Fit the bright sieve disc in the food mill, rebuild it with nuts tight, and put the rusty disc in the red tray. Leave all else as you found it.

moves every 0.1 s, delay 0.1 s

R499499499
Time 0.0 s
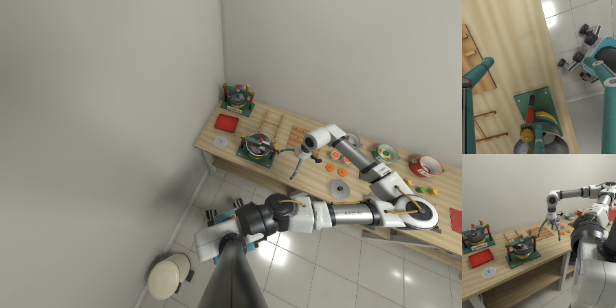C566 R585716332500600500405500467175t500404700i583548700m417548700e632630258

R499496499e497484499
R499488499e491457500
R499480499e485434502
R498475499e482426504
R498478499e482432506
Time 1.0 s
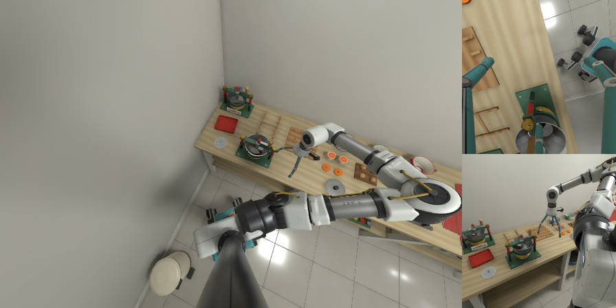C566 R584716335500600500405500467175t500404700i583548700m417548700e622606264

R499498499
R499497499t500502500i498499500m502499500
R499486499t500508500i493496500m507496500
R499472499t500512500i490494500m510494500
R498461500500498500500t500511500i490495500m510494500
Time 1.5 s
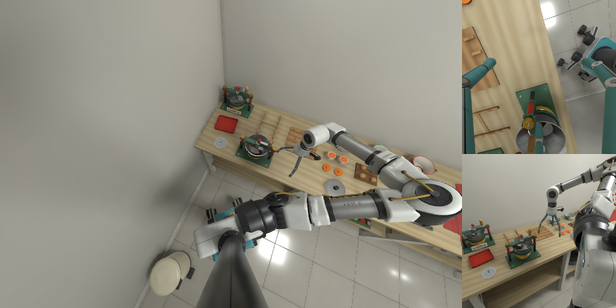C566 R584714335500600500405500467168t500410700i578545700m422545700e622605263

R496459501500496500500t500511500i491495500m509495500
R487468508500494500500t500511500i490495500m510495500
R476479518500493500500t500511500i491494500m509495500
R461488530500492500500t500511500i491494500m509494500
R449491540500492500500t500511500i491494500m509494500
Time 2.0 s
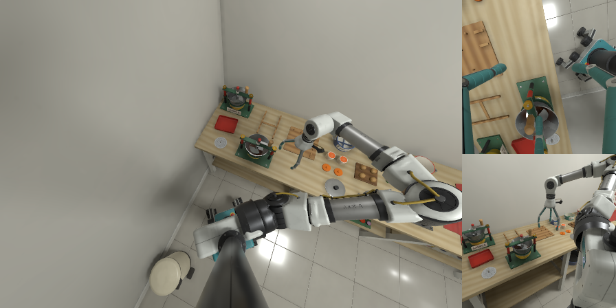C566 R579700340500600500408500461131t500428700i562536700m438536700e620602263

R444493543500493500500t500511500i490495500m510494500
R444493542500494500500t500511500i490495500m510495500e494517570
R447493540501494500500t500511500i490495500m510495500e484507564
R448492539501494501500t500511500i490494500m510494500e474494557
R449494538501494501500t500512500i490494500m510494500e465484551
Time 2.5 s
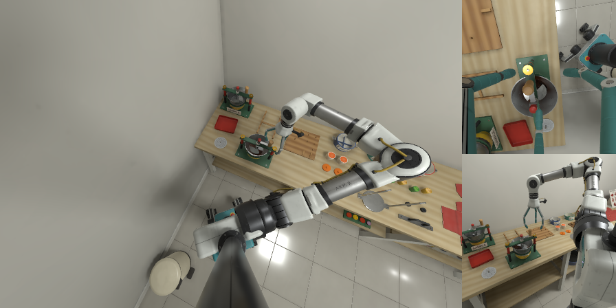C566 R557698356501600499413500452095t500447700i547528700m453527700e617606291

R454500533501493501500t500512500i490494500m510494500
R463509525501493501500t500512500i490494500m510494500
R478518515501493501500t500512500i490494500m511494500
R490522506501493501500t500512500i489494500m511494500
R497516501t500512500i489494500m511494500
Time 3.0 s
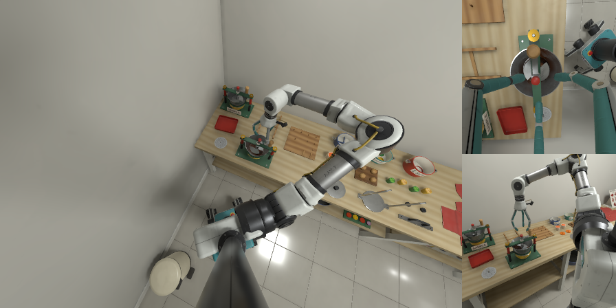C566 R542701368501600499418500443058t500466700i531518700m469518700e603599309

Rt500506500i491494500m505497500
R500501498t500504500i495497500m505497500
Rt500507498i493495498m508495498
Rt500501500i499499500m501499500
Rt500499500m501500500
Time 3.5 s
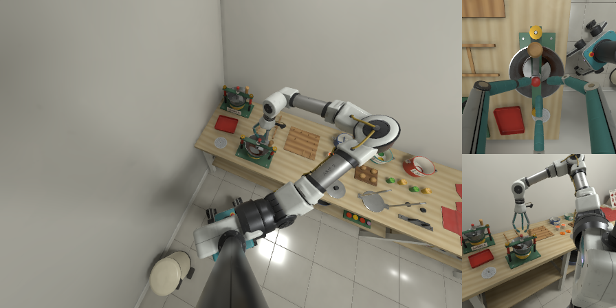C566 R541704369500600500420500441030t500479699i519510699m481511699e602601311

Rm498501501
R498497498i501501500
R498497497
hold
hold
hold
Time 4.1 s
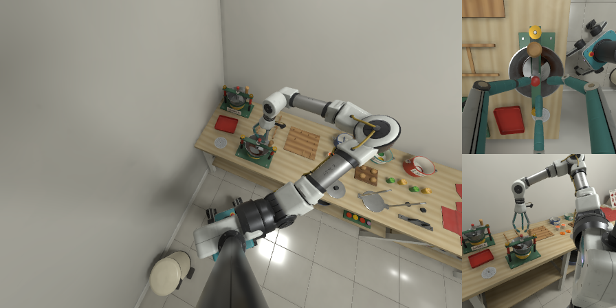C566 R541704368500600500420500441034t500476699i520512700m480512700e602601311

R498507504
R497515508
R497524509
R498526505
R499523501
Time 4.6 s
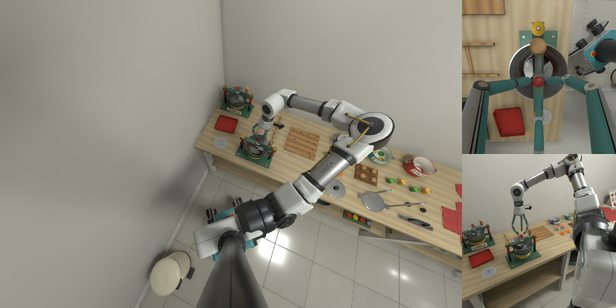C566 R540710371500600500420500441035t500476699i520512700m480512700e601602314

R499517498
R499509498
hold
R499500499
hold
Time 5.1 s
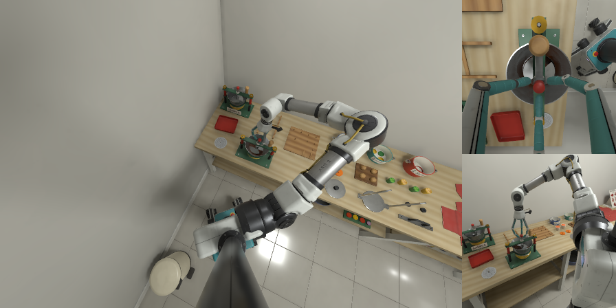C566 R540716371500600500420500441035t500476699i520512700m480512700e599603317

hold
Rt500512500i489494500m511494500
Rt500520498i478487494m523487494
Rt500520497i479488494
Rt500522495i476486491m522487491
Rt500523494i474485488m527485488
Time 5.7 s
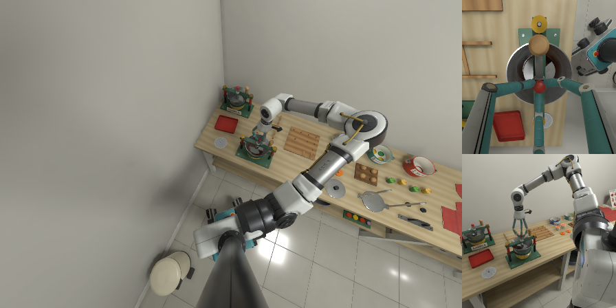C566 R540716371500600500420500441016t500487700i513508700m487507700e599604317

Ri474484488
Ri474483487
hold
hold
R499494498
R499488498
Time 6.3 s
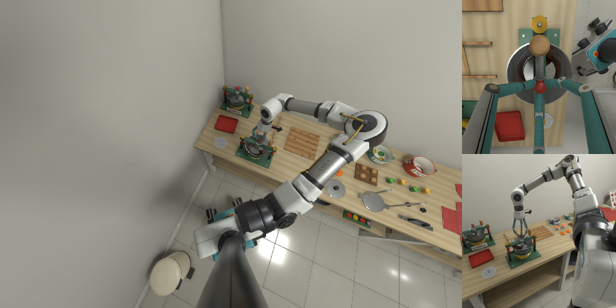C566 R540716371500600500420500441015t500488701i513509700m488507700e599603317

R499478498
R500471498
R504467500
R510467501
R525475504e519509484
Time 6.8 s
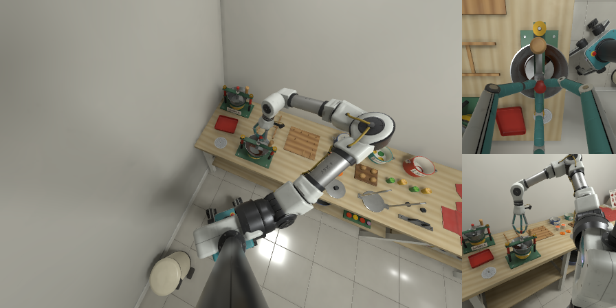C566 R541706371500600500420500441015t500488701i513508700m488507700e600601314

R542485507e527519482
R560497510e534529480
R570505512e535533478
R571519512e532537482
R567532511e527539487
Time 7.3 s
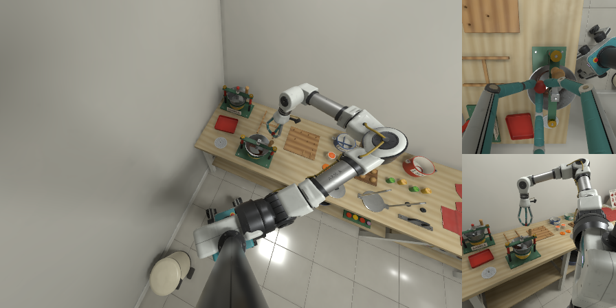C566 R562703376499600500420499441015t500488701i513508700m488507700e612608305

R562544510
R560550510
R559552510
R559552510
R559552510
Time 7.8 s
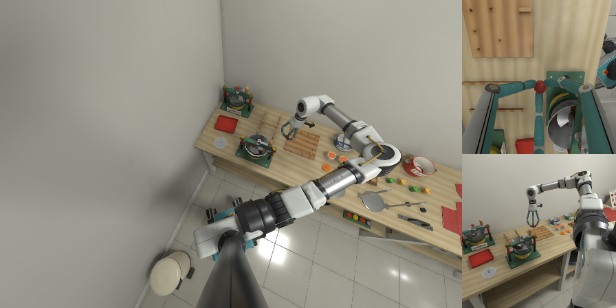C566 R589722381499600500420499441015t500488701i513508700m488507700e621625301

R559551509
R556548509
R551545508
R545540507
R538536504e498522510
